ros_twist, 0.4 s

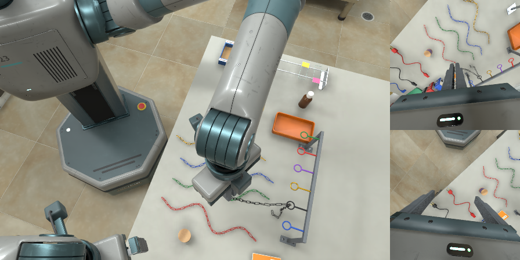R 640 63 177, 0 0 -100, 0 100 0, 128. L 601 347 195, 15 8 -98, -38 93 2, 5. Camera 678 240 797, -38 13 -92, 35 94 -1

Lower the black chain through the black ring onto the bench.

right_twist: {linear: {x: 0.000, y: 0.000, z: 0.000}, angular: {x: 0.00, y: 0.00, z: 0.00}}
right_gripper: {position: 0.128}
left_twist: {linear: {x: 0.014, y: 0.020, z: -0.217}, angular: {x: -0.09, y: 0.18, z: 0.10}}
left_gripper: {position: 0.000}
